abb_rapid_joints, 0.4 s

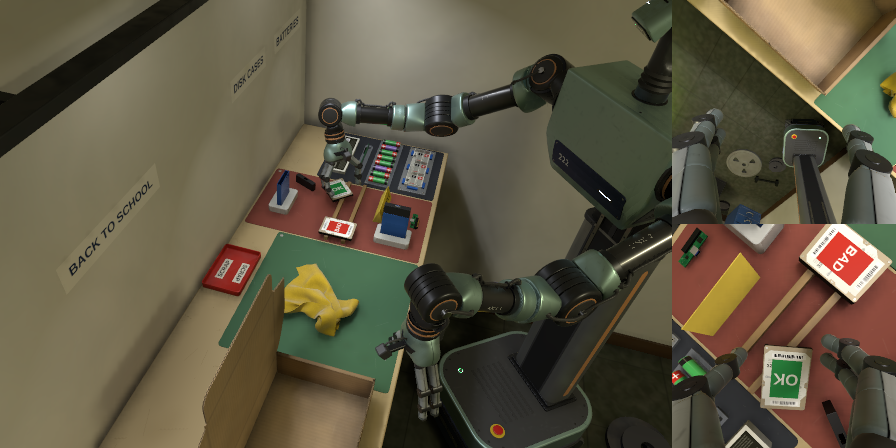R joints 32 40 51 47 -104 -29, 485 -510 67, -12 31 -94, 99 13 -9, 82, tips 0 -50 146, 12 48 146, -12 49 147. L joints 57 0 58 0 -115 90, 656 237 229, 0 0 -100, 0 -100 0, 126, tips 0 75 145, 12 -74 147, -12 -74 147. Torso joints 759. Base. Camera 1020 672 1090, -30 -68 -67, -93 35 6
T_ROB_R: MoveAbsJ [32.2,39.5,51.3,46.8,-104.0,-28.5], vmax, fine, tool0;
T_ROB_R: g_MoveTo 81.6;
T_ROB_R: Set_thumb [0.0,-50.1,145.7];
T_ROB_R: Set_index [11.5,48.4,146.4];
T_ROB_R: Set_middle [-11.5,48.6,146.5];
T_ROB_L: MoveAbsJ [57.0,0.0,58.4,-0.1,-115.4,90.0], vmax, fine, tool0;
T_ROB_L: g_MoveTo 126.1;
T_ROB_L: Set_thumb [0.0,75.1,145.4];
T_ROB_L: Set_index [11.5,-74.1,146.5];
T_ROB_L: Set_middle [-11.5,-74.1,146.5];
Set_torso [758.5];
Set_base [0.0,0.0,0.0];

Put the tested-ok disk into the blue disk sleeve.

T_ROB_R: MoveAbsJ [33.4,37.5,45.8,43.6,-100.4,-31.2], vmax, fine, tool0;
T_ROB_R: g_MoveTo 81.9;
T_ROB_R: Set_thumb [0.0,-49.6,145.5];
T_ROB_R: Set_middle [-11.5,48.2,146.5];
Set_base [-0.2,0.0,0.0];
